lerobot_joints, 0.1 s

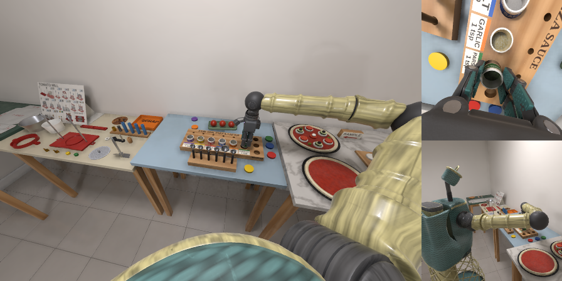R joints 137 77 40 120 -83 -82 -17, 583 -454 75, 0 0 -100, 82 -57 0, 39. Torso joints 554. Base. Head -24 41. Camera 127 -36 590, 69 -31 -66, -41 -91 0
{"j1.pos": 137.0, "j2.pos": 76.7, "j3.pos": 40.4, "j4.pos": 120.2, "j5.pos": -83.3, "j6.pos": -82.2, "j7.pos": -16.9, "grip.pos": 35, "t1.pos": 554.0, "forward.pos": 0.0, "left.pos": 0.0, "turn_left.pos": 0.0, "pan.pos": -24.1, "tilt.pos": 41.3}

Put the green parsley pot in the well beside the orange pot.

{"j1.pos": 136.8, "j2.pos": 76.5, "j3.pos": 40.3, "j4.pos": 120.3, "j5.pos": -83.4, "j6.pos": -81.8, "j7.pos": -16.7, "grip.pos": 31, "t1.pos": 554.1, "forward.pos": 0.0, "left.pos": 0.0, "turn_left.pos": 0.0, "pan.pos": -24.0, "tilt.pos": 41.2}
